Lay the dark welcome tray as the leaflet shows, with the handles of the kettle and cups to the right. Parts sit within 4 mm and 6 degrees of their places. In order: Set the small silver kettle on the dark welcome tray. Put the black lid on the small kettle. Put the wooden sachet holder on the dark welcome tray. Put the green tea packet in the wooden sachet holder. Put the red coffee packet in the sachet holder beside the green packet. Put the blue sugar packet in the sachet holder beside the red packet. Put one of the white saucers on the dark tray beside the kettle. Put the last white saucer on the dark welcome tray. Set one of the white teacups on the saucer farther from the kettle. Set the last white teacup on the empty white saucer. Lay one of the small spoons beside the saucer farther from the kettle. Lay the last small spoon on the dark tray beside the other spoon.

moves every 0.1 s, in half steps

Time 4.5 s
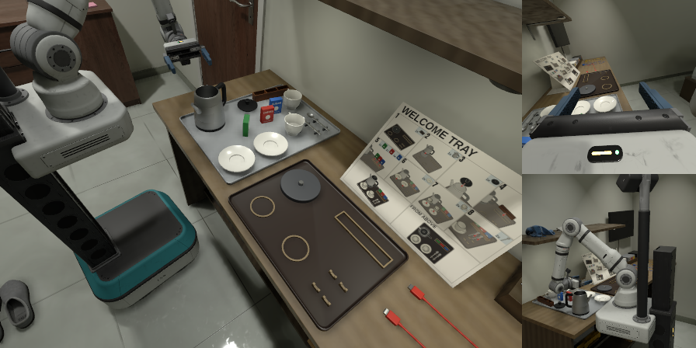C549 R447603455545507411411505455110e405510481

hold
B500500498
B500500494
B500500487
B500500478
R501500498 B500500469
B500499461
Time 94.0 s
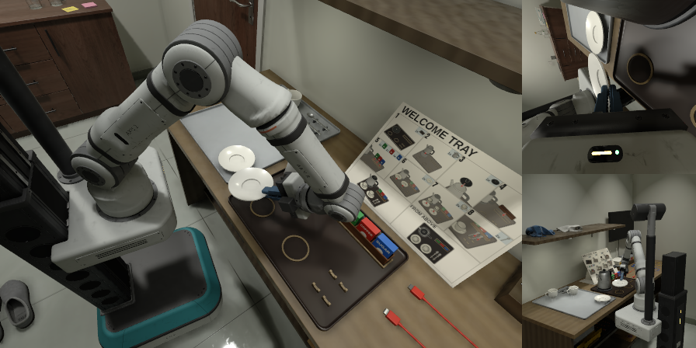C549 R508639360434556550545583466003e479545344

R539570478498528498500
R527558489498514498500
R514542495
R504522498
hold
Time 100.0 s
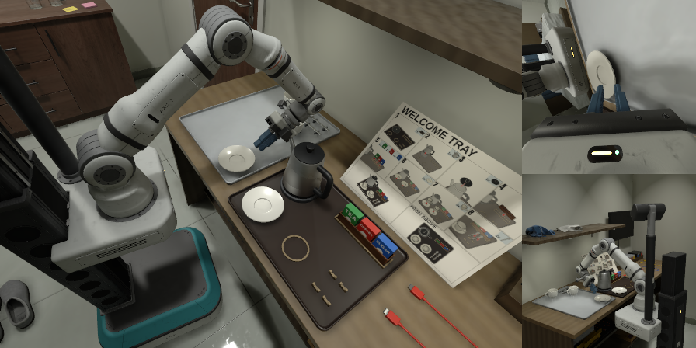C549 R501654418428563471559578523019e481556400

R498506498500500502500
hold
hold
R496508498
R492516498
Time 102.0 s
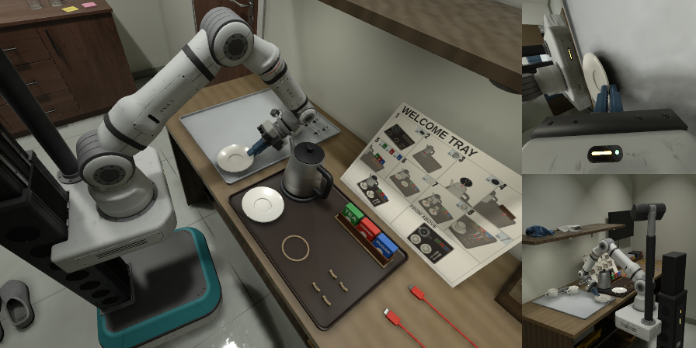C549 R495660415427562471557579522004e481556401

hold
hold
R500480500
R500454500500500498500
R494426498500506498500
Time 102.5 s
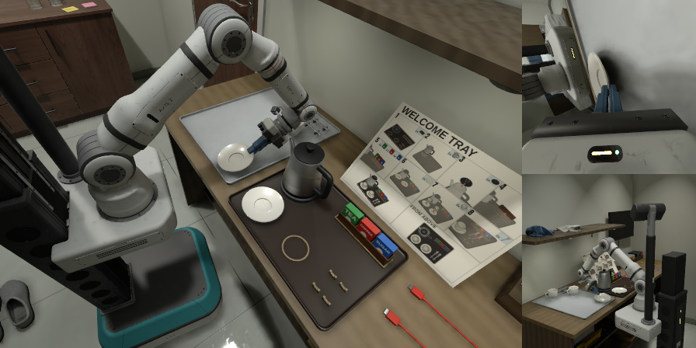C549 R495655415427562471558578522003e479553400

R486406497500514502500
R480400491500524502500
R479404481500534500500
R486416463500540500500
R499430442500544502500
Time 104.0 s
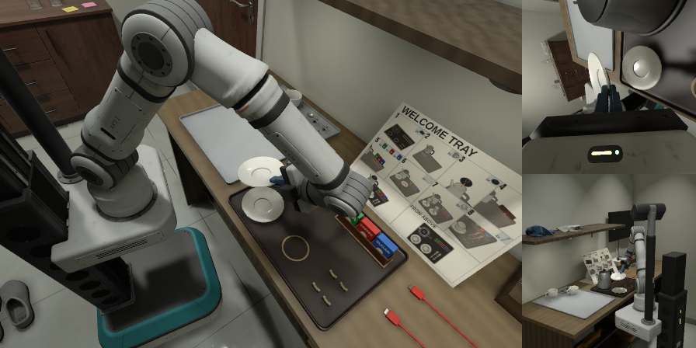C549 R514626356453562563536579450003e468536342

R553544395498558500500
R551552397498556500500
R550562406500552498500
R544570414500546498500
R535568430500532500500
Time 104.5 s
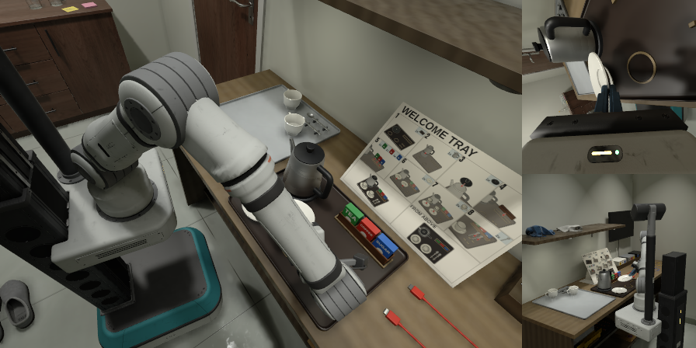C549 R527641328490562578507578438003e471546322

R525560447500518500500
R517550469498508500500
R507538486
R504522496
hold
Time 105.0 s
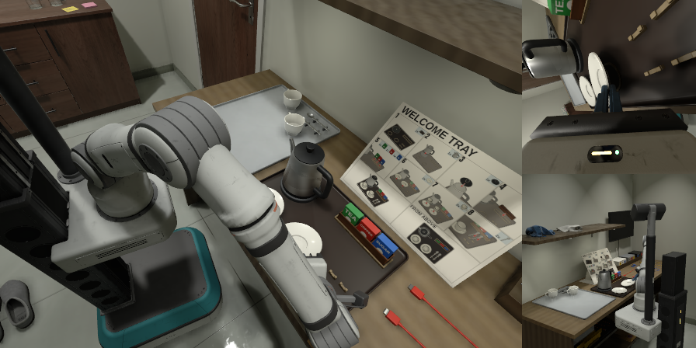C549 R531653320497563578502578437003e475555315

R500500502502500500500
hold
hold
R498502500
R496506500
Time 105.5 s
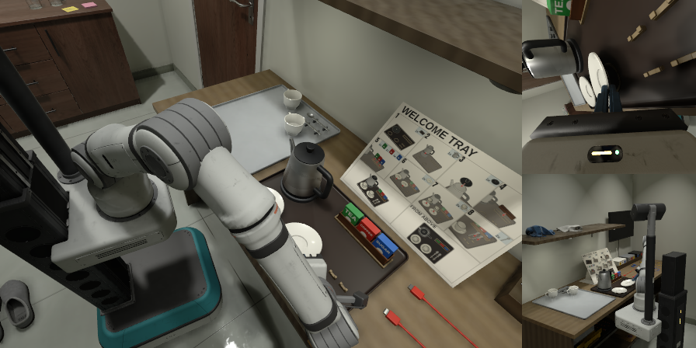C549 R531654320497562578502578438003e475555315

R498508500
R498508500
R500508500
R500508500
R500506500
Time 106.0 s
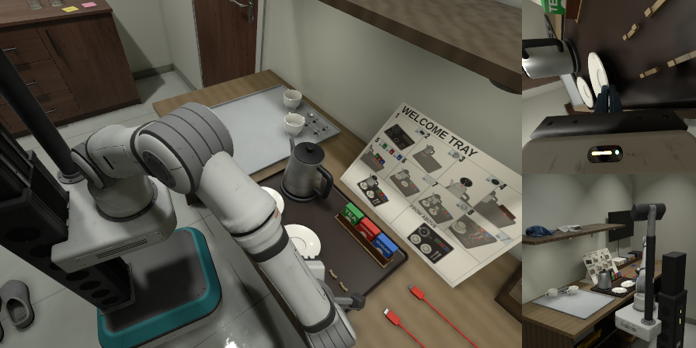C549 R531656320497562578502578438003e475557314

R500504500
R498504500
hold
R500498500500500500500
hold
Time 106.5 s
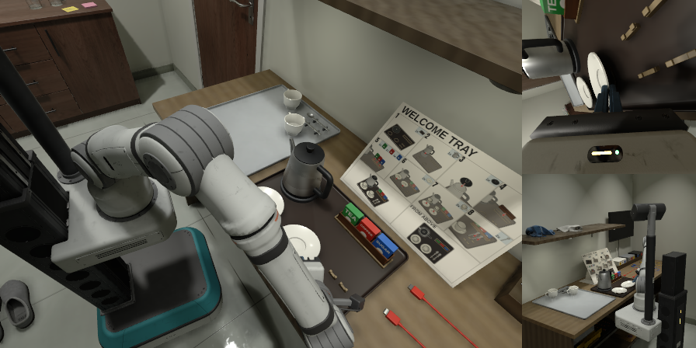C549 R531657320497562579502579438003e476557314

hold
hold
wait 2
R500500500500500500516
hold
hold
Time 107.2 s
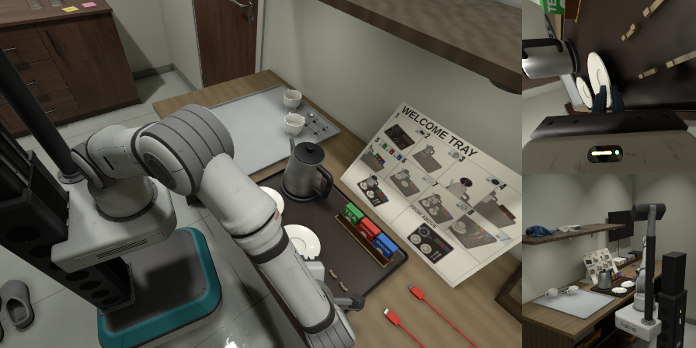C549 R531657320497562578502578438013e476557314

hold
hold
hold
R498502500
R498508500
R500512500
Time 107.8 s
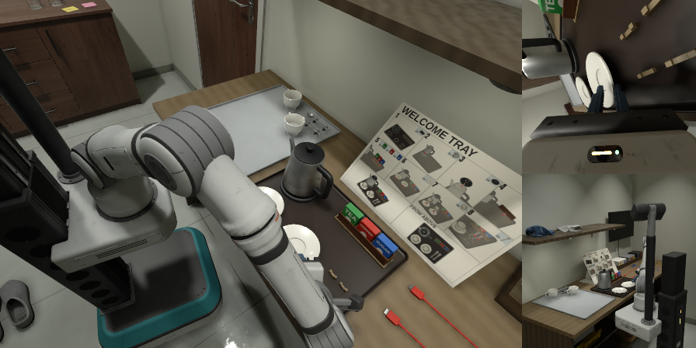C549 R530658320497562578502578438019e476557314

R502512498
R500510496
R500506492
R500500490
hold
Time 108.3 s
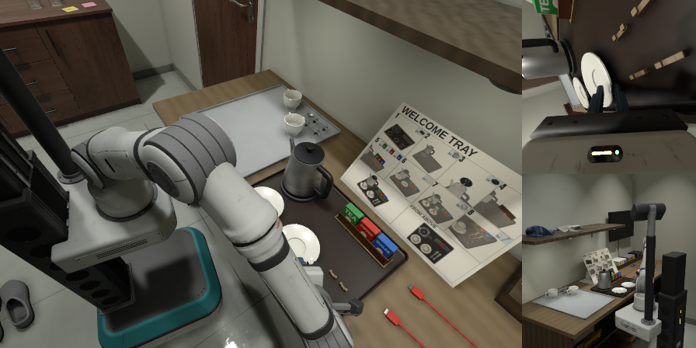C549 R531660318497562578502578438019e476559312

hold
hold
R501486482
R504468468
R509444478496498496500
R514424501490496490500
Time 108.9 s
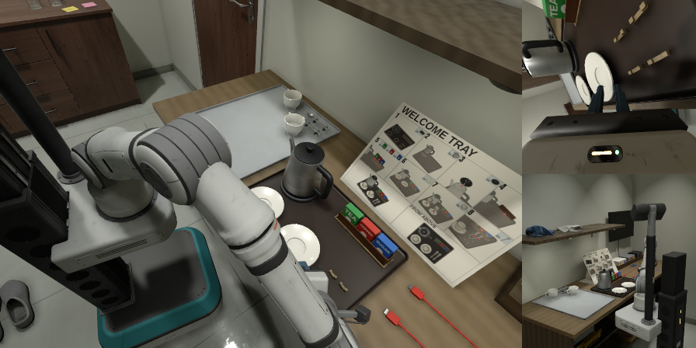C549 R532653314497563578503578437019e474557312

R520408533485492487500
R523402557481488487500
R526408579477484487500
R527420595475484487500
R527436605477482489500
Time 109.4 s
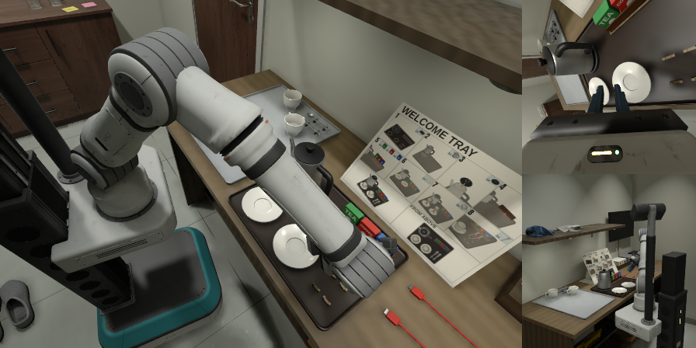C549 R537631328498575566518565426019e466538331

R525448611477480489500
R524460617479480489500
R522468621481480489540
R522476623483480489540
R518482623485480487540
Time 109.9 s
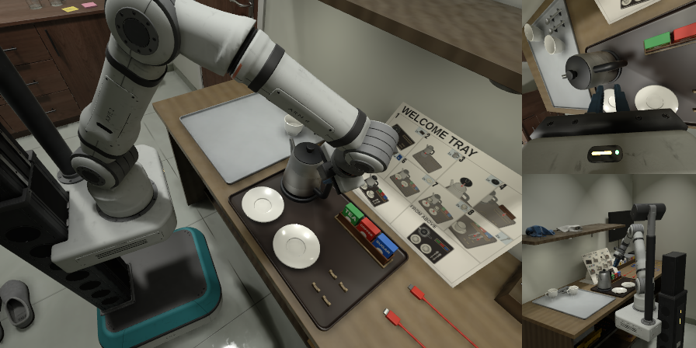C549 R544618363496588547540545420019e462530351

R514490625487480487540
R512494628487480489540
R508500630487480489540
R504504630489480486540
R498506628491480486540
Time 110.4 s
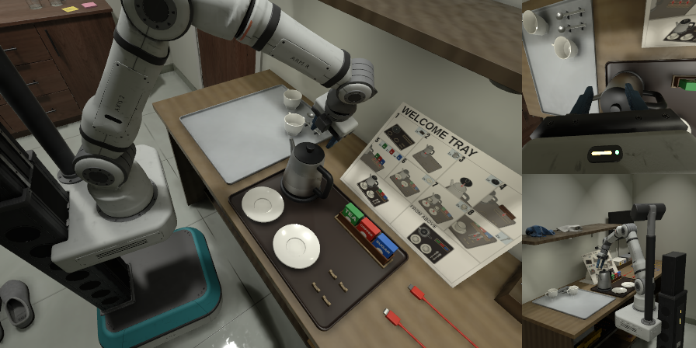C549 R546618398498594535560529425063e460529367

R494510628493480488533
R490512629493480486500
R486512629493482486500
R482510629495482486500
R480512629497482486500
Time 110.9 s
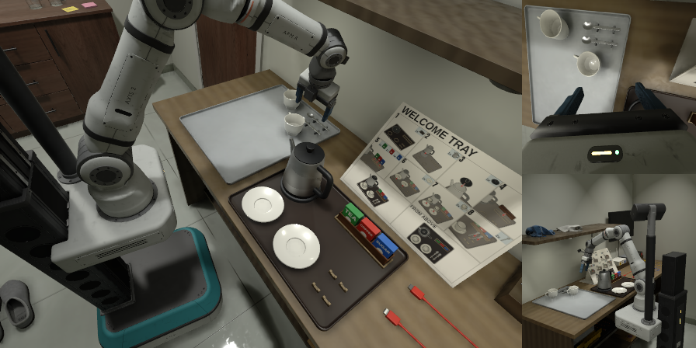C549 R543621434504596529575516436096e460531383

R480516627499482486500
R480520627499484486500
R482526627501484486500
R484534627501486486500
R488542623501486488500
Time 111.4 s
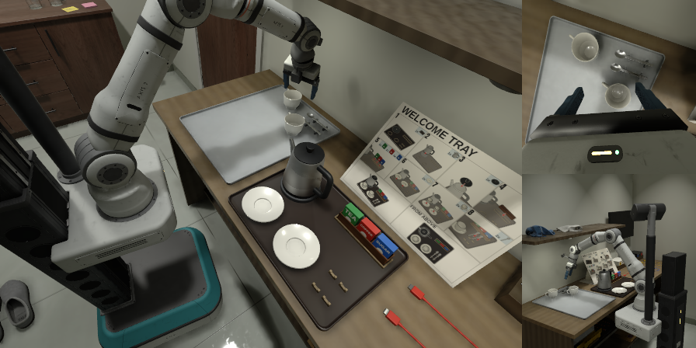C549 R537627469512595529586505448096e460537399

R491548615502486490500
R495550596502490494500
R498548576502492498500
R500542550502494500500
R503536528
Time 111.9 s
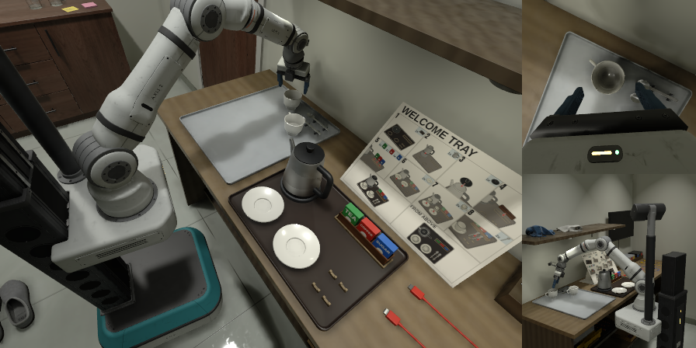C549 R536641492514594531590501457096e465550414

R503520512
hold
hold
R500500498
R500502500
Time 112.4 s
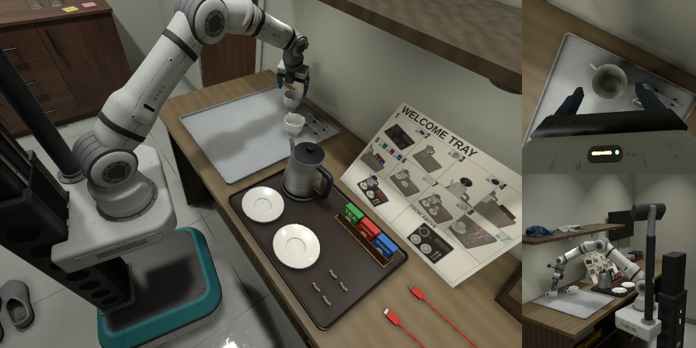C549 R536643494514594531590501457096e466551416

R502514504500498500500
R504528510
R507538512
R507536512
R504530510
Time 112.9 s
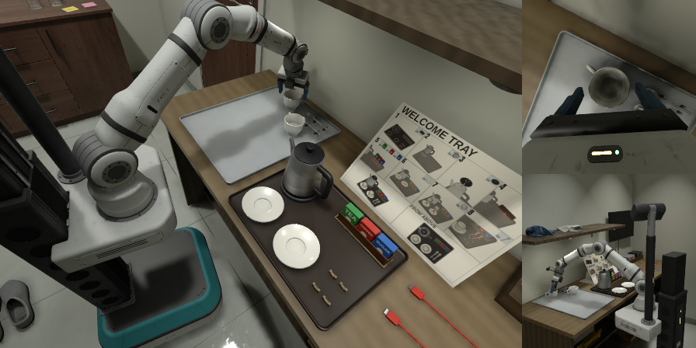C549 R537651496513594531591501458096e468556418

R504522510
R502514504
R500504500
hold
R500498500500500500466
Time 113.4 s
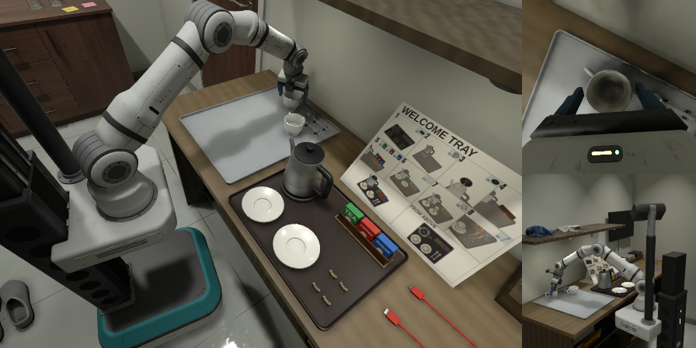C549 R538654497514594531591501458096e469559420

hold
hold
hold
hold
hold
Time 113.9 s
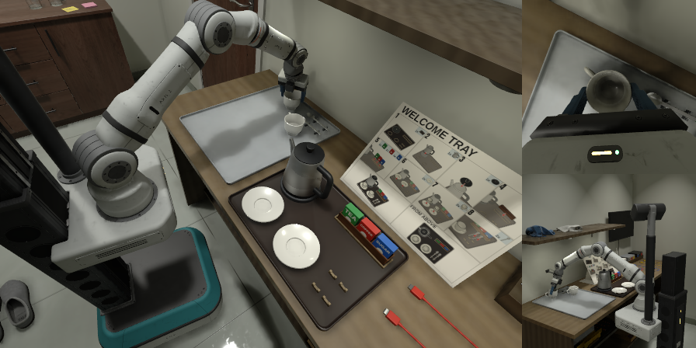C549 R538654497513594531591501458077e469559420

hold
hold
R498480496
R495460488500498500500
R490444466500494500500
R481442445500486500500
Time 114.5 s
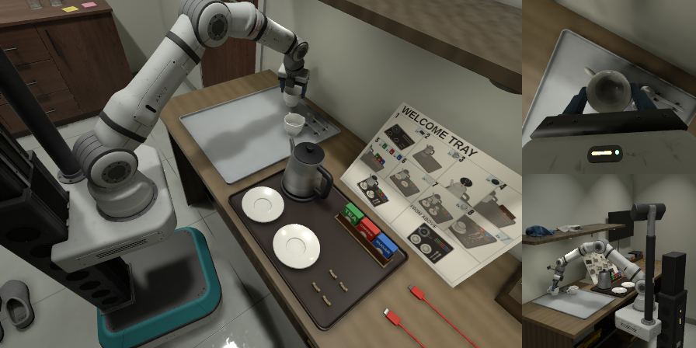C549 R536645493512594532592501461077e467554416

R474438425500472500500
R470440413500460500500
R470448413500452500500
R470456419498446502500
R470460419498442502500
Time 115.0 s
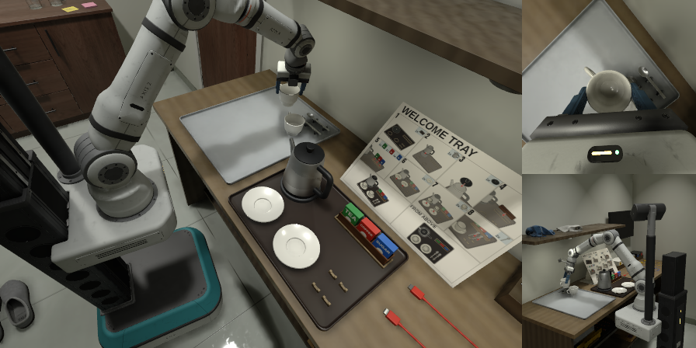C549 R529631471499594534600501502077e461538401

R470460415500440500500
R470460411500438500500
R470464409498438500500
R472468409498438502500
R471472405498436502500
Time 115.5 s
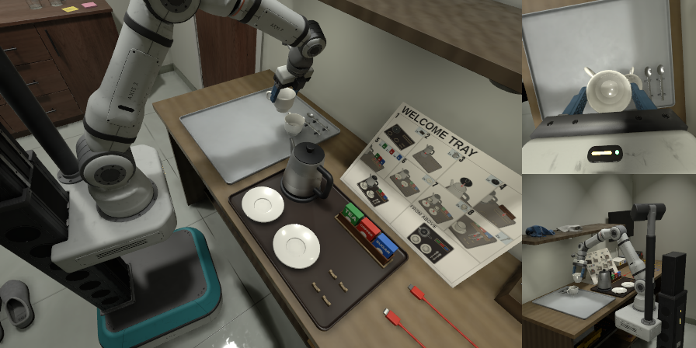C549 R521621447480594529583500556077e457531389

R473478401500436500500
R475480401500438500500
R475486399498438502500
R477492399498438502500
R479496399498436500500
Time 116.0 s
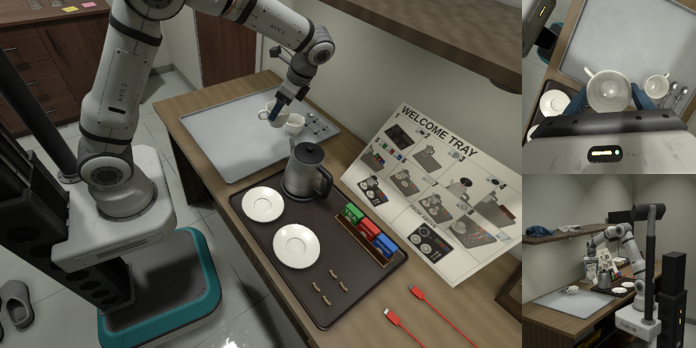C549 R515618420468594514539500592077e454526380

R481496397498436500500
R485498397498438500500
R493500396498438500500
R501502396498438500500
R507504396498438500500
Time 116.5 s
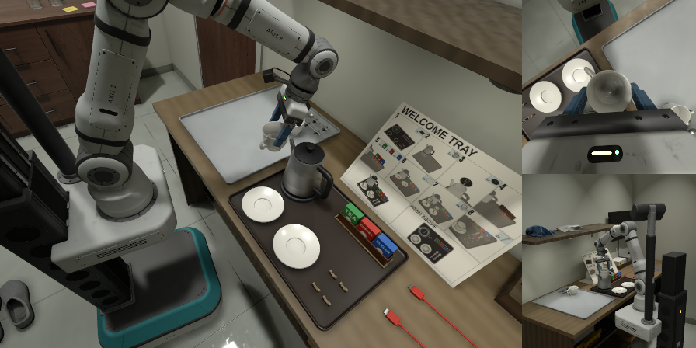C549 R512618395466594496487499599077e450524373

R515508395498436500500
R519510397498436500500
R521514399498438500500
R523516399498438500500
R525522401498436500500
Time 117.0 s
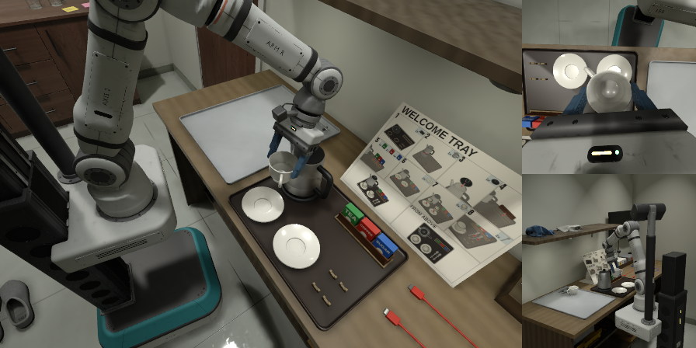C549 R518621364475594477430499572077e450523368

R529526402498436500500
R529532404498438500500
R532540408498438500500
R534554410500442500500
R534566416500450498500
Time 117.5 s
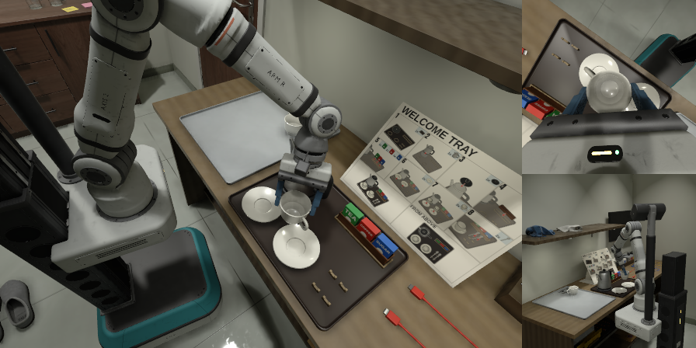C549 R525631342489594468404499528077e453524361

R529570431498466498500
R522566451498480498500
R515556471500490500500
R507542486500496500500
R504522496
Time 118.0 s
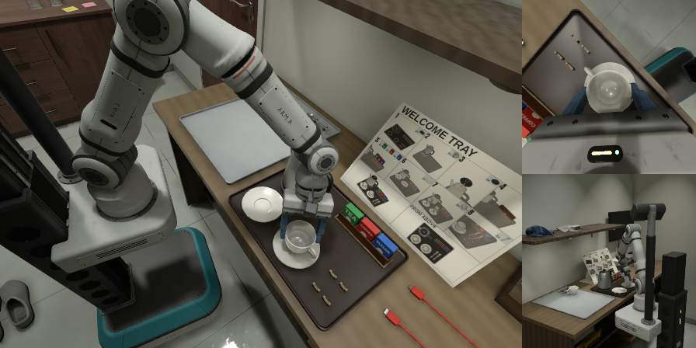C549 R530648330496594466401500511077e462530356

hold
hold
hold
R500500500
R500506500
R500510502
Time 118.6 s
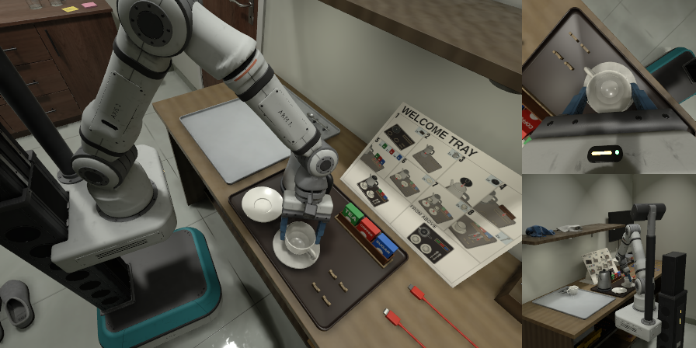C549 R530649330496594466401500511077e463530356

R500510502
R500508500
R500508500
R500508500
R500506500
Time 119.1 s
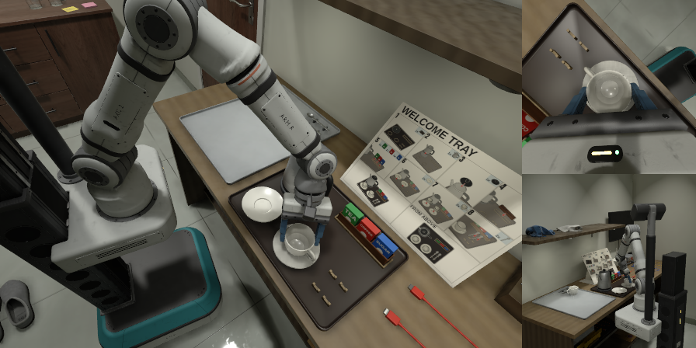C549 R530652330496594466401500511077e465531356

R500498500
hold
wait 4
R500500500500500500519
hold
hold
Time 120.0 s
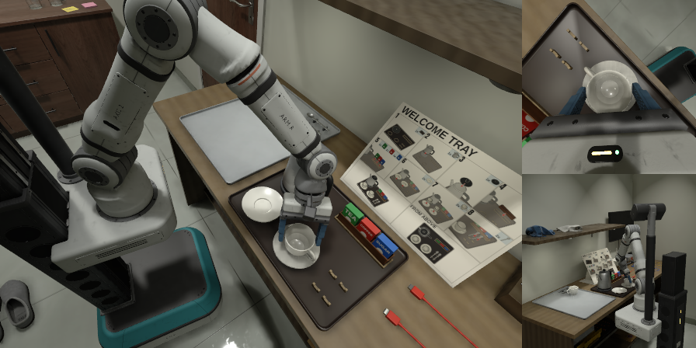C549 R530652330496594466401500511089e465531356

R498500500500500498500
hold
hold
hold
R502476508
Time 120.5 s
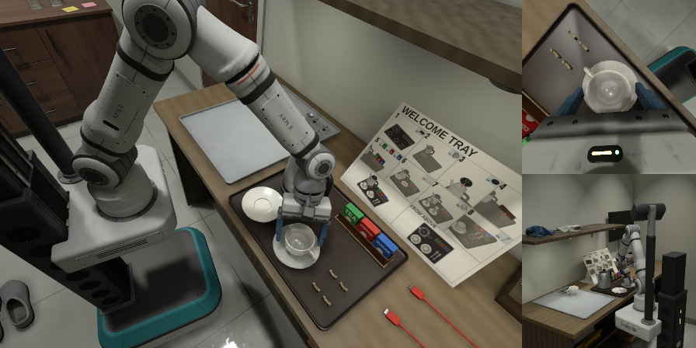C549 R530651330497594466401501511096e464531356

R503452520500498498500
R504436546502496490500
R505430570505496484500
R506430590511502479500
R507436604519506477500
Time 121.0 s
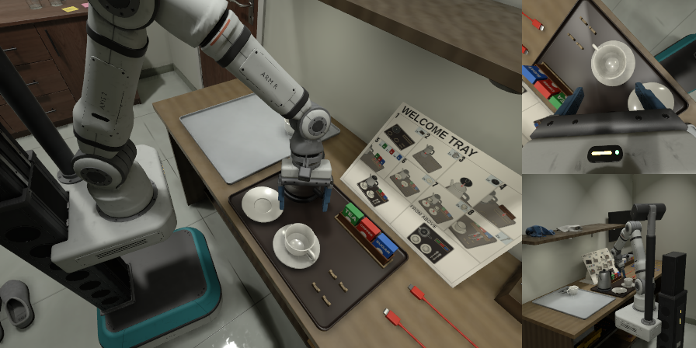C549 R531635345508595470401511510096e451524362

R507444612523508477500
R506450616525510479500
R504456620527510481500
R504464622529508485500
R502472624529508489500
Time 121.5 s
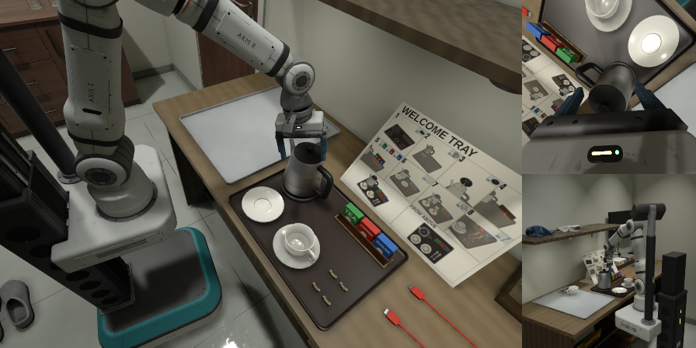C549 R533621380525597493406526524096e438519367

R502480628530508491500
R500490628530508495500
R500500628528508499500
R502512628528508503500
R504522628526510507500
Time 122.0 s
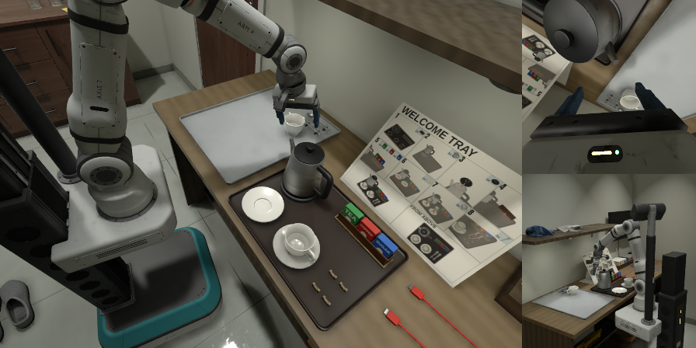C549 R532620411528595513409522536096e439520373

R506532622524512509500
R506544618525514511500
R507554610523514511500
R507558600517512513500
R508558582511506512500
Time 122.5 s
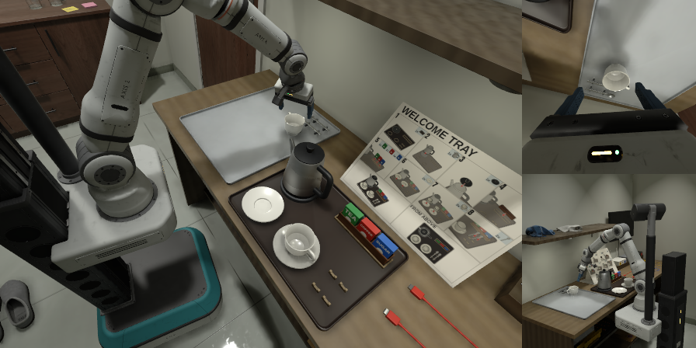C549 R533632442521594528413505550096e452527386

R509556562506502508500
R508548538502500506500
R505536522
R502520510500500502500
hold
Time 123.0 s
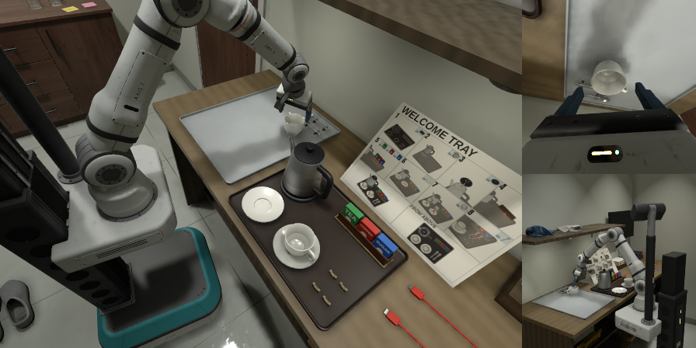C549 R535643452516594530414499550096e460534393

hold
R500500498
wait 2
R502514504500490500500
R506530510500484500500
R509540512500488500500
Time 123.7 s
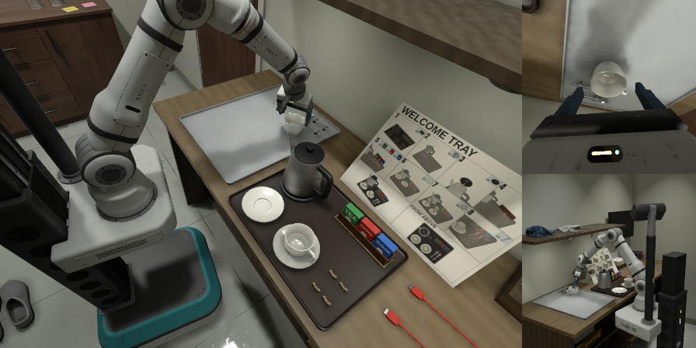C549 R535646453514594531411499545096e462536394

R509538514500492500500
R505530512
R502524508
R500512504
hold
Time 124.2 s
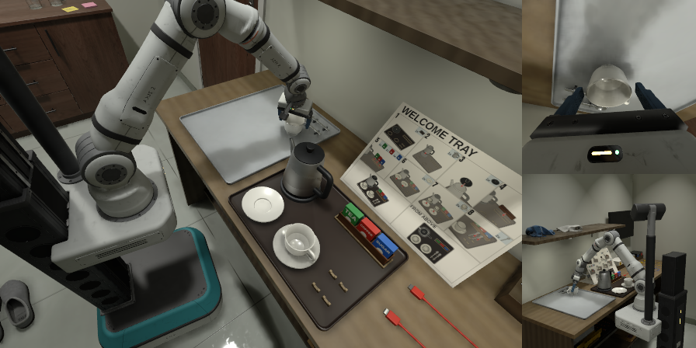C549 R537654455513594531409499542096e467540397

hold
R500500498500500500466
hold
hold
hold
hold
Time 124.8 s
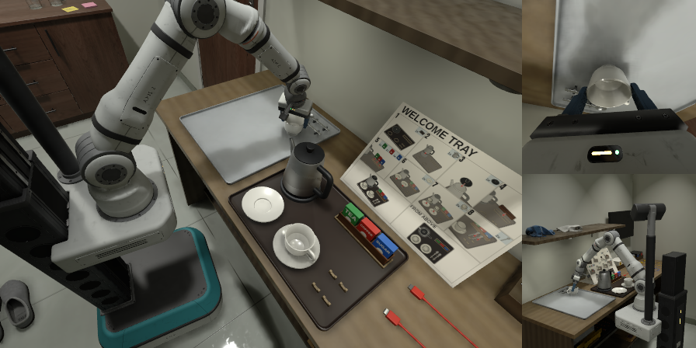C549 R537654455513594531409499542077e467540397

hold
hold
hold
R500476498
R498450492500504500500
R491426470500516498500
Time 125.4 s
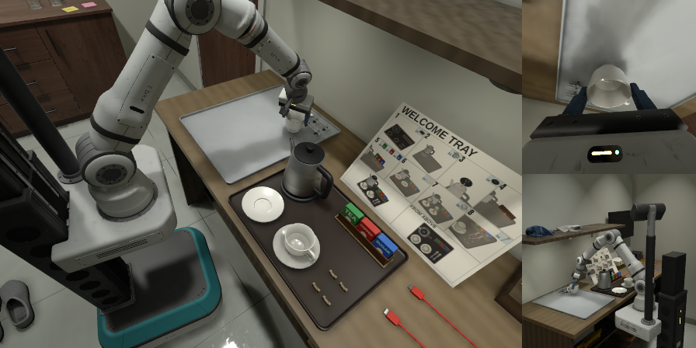C549 R536647454514594531410499544077e464538396

R486416451500530500500
R485420445500544500500
R487434447500552500500
R485444447500554500500
R485448445500554500500
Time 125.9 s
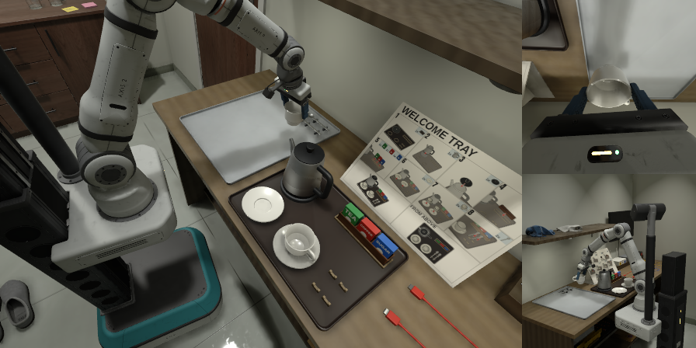C549 R533630441525594523434499575077e449526386

R485450443500556500500
R485454441500556500500
R483454435500558500500
R483454431500562500500
R480460427500564500500
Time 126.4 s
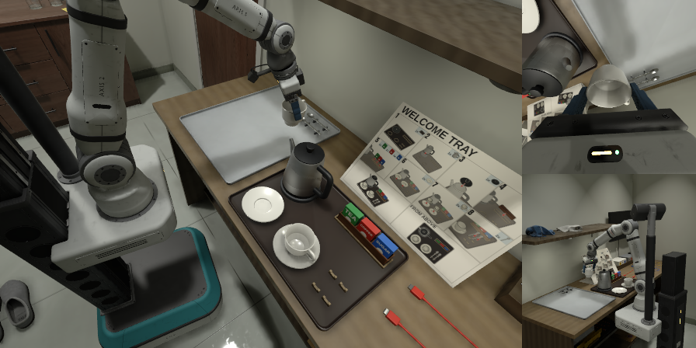C549 R529616421534594505488499599077e437519378

R478464423500564502500
R474470419500564502500
R470478417500564500500
R468490417498564500500
R466500418498564500500
